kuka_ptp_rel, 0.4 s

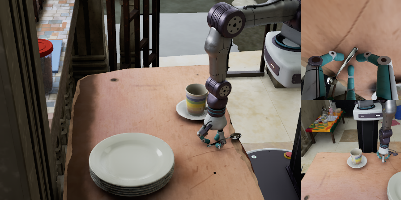R joints -26 76 110 -6 91, 332 132 2, 0 0 -100, 41 -91 0, 28, tips 0 -23 112, 17 10 111, -17 10 111. Torso joints 541. Camera 631 1501 1056, -5 -84 -54, -100 6 0

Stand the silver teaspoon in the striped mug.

PTP_REL {A1 0.00, A2 1.34, A3 -1.34, A4 0.02, A5 0.00}
GRIP(28.3)
SET_thumb({thumb_x 0.0, thumb_y 4.8, thumb_z -3.1})
SET_index({index_x 1.1, index_y 0.4, index_z 0.3})
